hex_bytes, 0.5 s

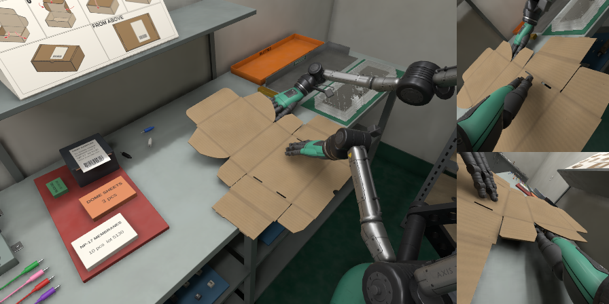R 163 704 924, -25 96 -12, -86 -28 -42, 29, tips 55 104 75, 26 143 98, 5 153 102, -18 145 98, -40 123 85. L 239 677 660, 1 100 -1, 47 -1 -88, 31, tips 55 -104 74, 27 -143 96, 4 -157 98, -18 -145 97, -39 -122 86. Base. Camera 1470, -2 67 74, 100 3 0

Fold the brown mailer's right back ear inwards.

80D9937E27FD84E731B157F18137FA8008008008008008008008008008008008007FF7FA894800800800B0B80080080080080080081080A80480380C80F7F57F37FE800800800
